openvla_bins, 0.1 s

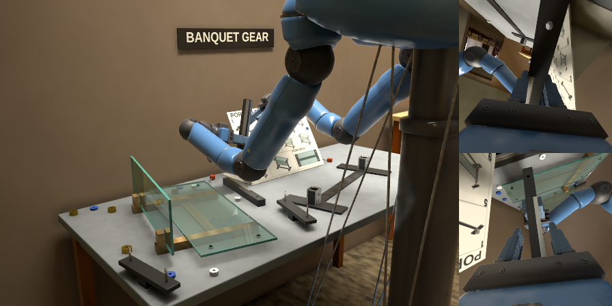R 97 -126 1566, -68 59 -44, 54 0 -84, 52. L 49 -45 1538, 83 16 54, -54 0 84, 29. Base. Camera 532, -2 -97 -25

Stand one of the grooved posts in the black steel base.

125 130 126 128 128 128 142 128 128 128 128 128 128 0 128 128 128
